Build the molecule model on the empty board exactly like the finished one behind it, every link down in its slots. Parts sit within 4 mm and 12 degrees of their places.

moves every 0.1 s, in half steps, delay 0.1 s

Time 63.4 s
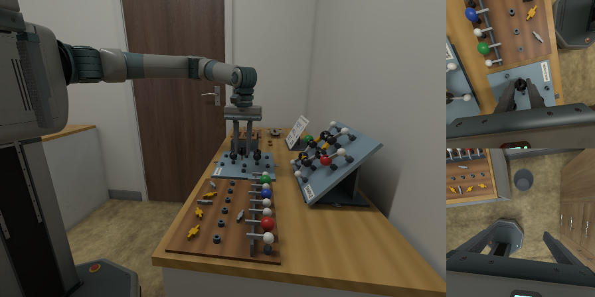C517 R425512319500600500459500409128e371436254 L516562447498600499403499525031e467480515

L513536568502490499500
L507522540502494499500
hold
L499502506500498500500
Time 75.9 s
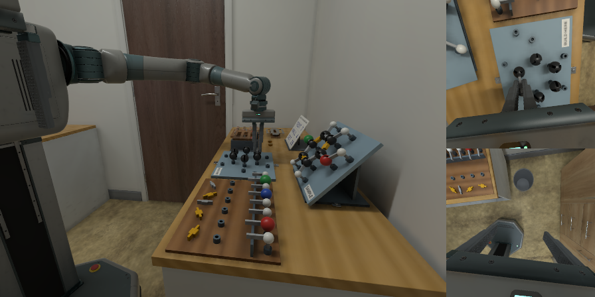C517 R425512319500600500459500409128e371436254 L534568474500600500401500516011e464483519

L499512498
L499512498
L497510500
L496508498
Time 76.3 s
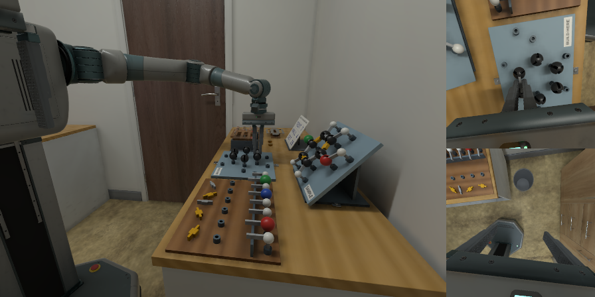C517 R425512319500600500459500409128e371436254 L534571473500600500401500516011e464484519

L496506498
hold
hold
hold
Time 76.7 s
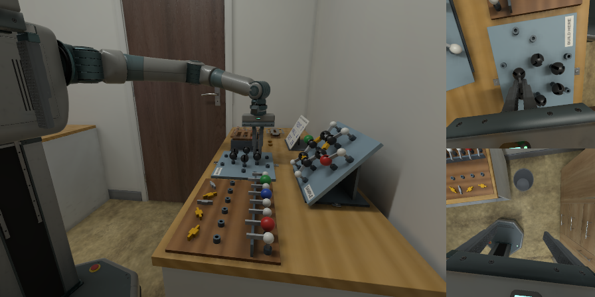C517 R425512319500600500459500409128e371436254 L534572473500600500401500516011e464484518

L497496500500500500510
L497496500500500500508
hold
hold
L497494500
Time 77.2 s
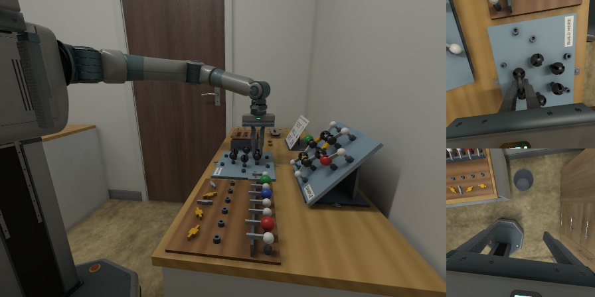C517 R425512319500600500459500409128e371436254 L534572473500600500401500516019e464484518

L497482500
L498468497
L496458491
L490458480500502500500
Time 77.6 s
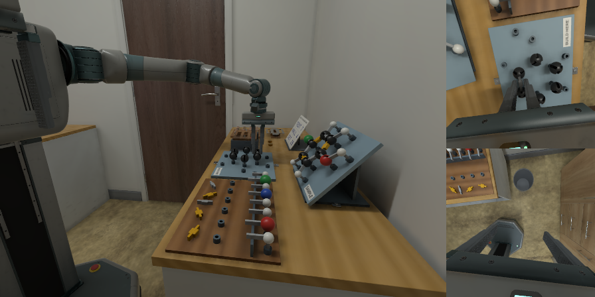C517 R425512319500600500459500409128e371436254 L534569473500600500401500516019e464483519

L477470455500504500500
L464484427500506500500
L453492400500506500500e523496471
L445496386500508500505e528492464
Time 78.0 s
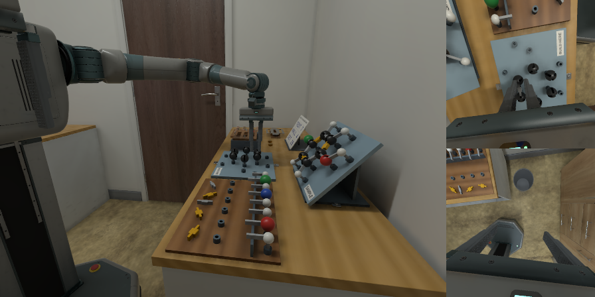C517 R425512319500600500459500409128e371436254 L530565465500600500402500518019e464482518

L443498380498508501500
L442498379498508501505
L442496379498508501500
L442498379500508500500
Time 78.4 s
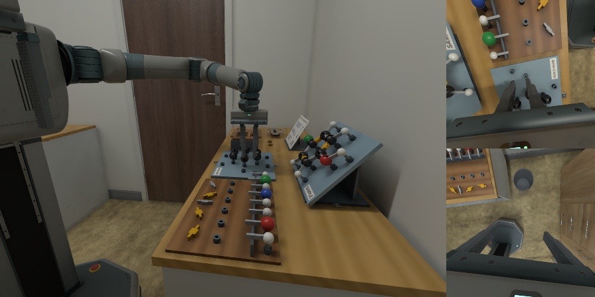C517 R425512319500600500459500409128e371436254 L521564444500600500403500522029e469481512

L441498380500508500500e542498429
L442498379498508501500
L442496379498508501500
L441498380498508501500
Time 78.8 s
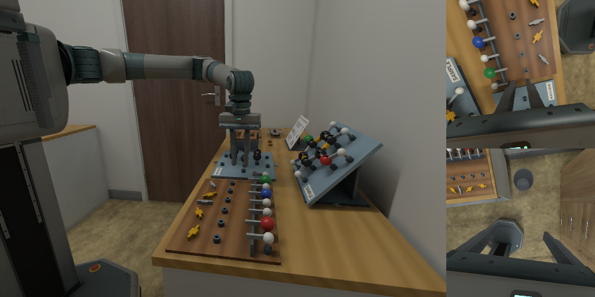C517 R425512319500600500459500409128e371436254 L511564424500600500404500527029e475481501

L441498380500508500500
L442498379500508500500e536504401
L442498379500508500500e534498395
L442498379498508501500
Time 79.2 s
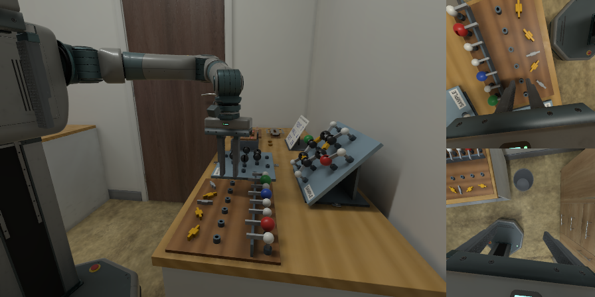C517 R425512319500600500459500409128e371436254 L501564403500600500405500532029e482482486

L442498379498508501500
L443500380498508501500
L442510381500508500500
L443524383500508500500e509518378
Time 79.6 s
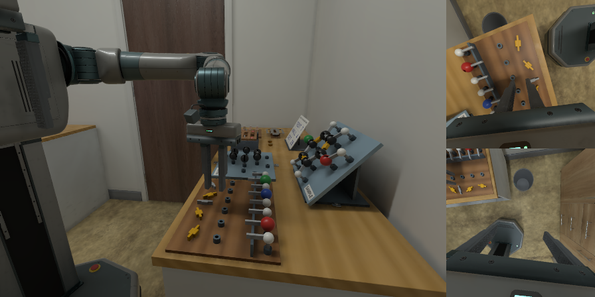C517 R425512319500600500459500409128e371437254 L492565382500600500407499536029e486482468

L448538389497508500500
L453546403497508500500
L464542427
L476528451
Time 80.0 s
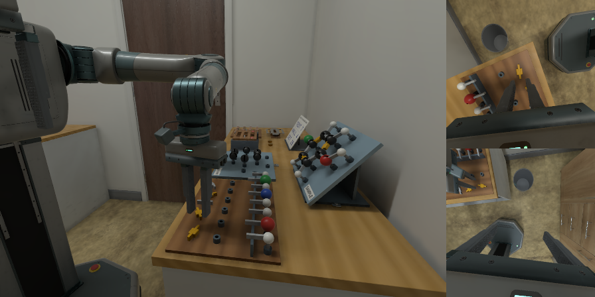C517 R425512319500600500459500409128e371436254 L483571363499600500409499540029e487486448

L487516475500502500500
hold
hold
hold
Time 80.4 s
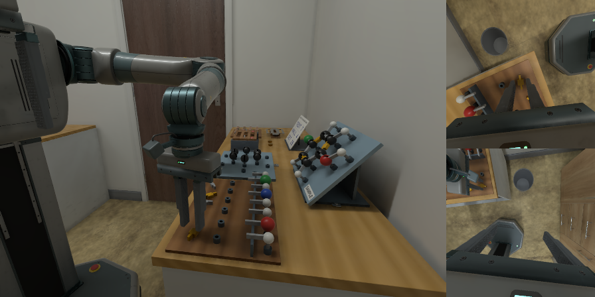C517 R424512319500600500459500409128e371436254 L481575358499600500409499542029e486489441

hold
hold
L500498503
L501498504
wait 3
L498506501499502498500
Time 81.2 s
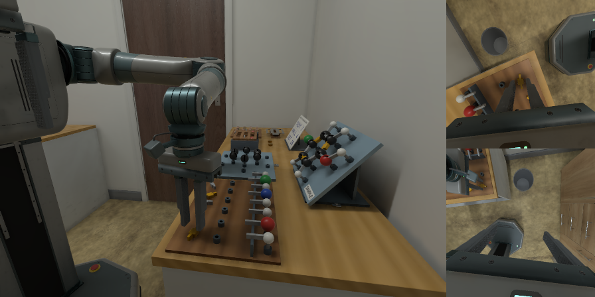C517 R425512319500600500459500409128e371436254 L481575359499600500409499542029e486489442

L498512501
L498524501499502498500
L500528503
L498526501
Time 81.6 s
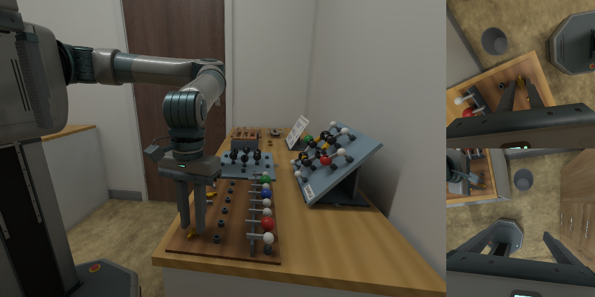C517 R424512319500600500459500409128e371436254 L481577359500600500409500542029e486490442

L498520501
L498510501
hold
hold
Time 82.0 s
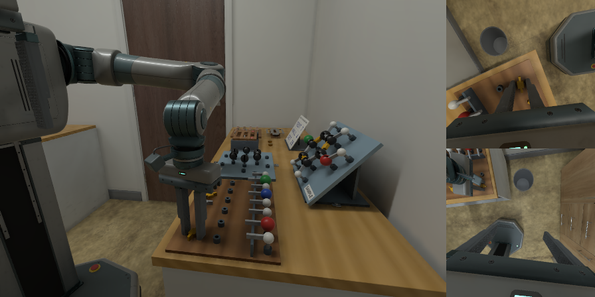C517 R425512319500600500459500409128e371436254 L481581359500600500410500543029e486493442

L500498503500500500485
hold
hold
L498498501
L498496501
